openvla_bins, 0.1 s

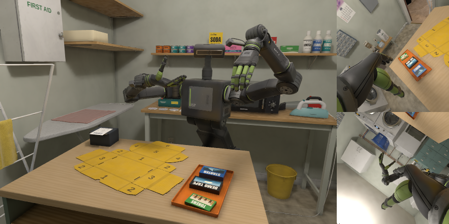R 22 -197 1025, 55 -64 -53, 64 73 -22, 96, tips 15 -12 123, 21 106 124, 4 106 125, -13 107 122, -28 104 102. L 270 -97 856, -1 98 22, 59 -17 79, 96, tips 15 12 123, 21 -106 124, 4 -106 125, -13 -107 122, -28 -104 102. Base. Camera 445, 1 -98 -21

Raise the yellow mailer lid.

110 135 117 157 141 88 255 128 128 128 128 128 128 128 128 128 128 128 128 128 128 128 128 128 128 128 128 128 255 128 128 128 128 128 128 128 128 128 128 128 128 128 128 128 128 128 128
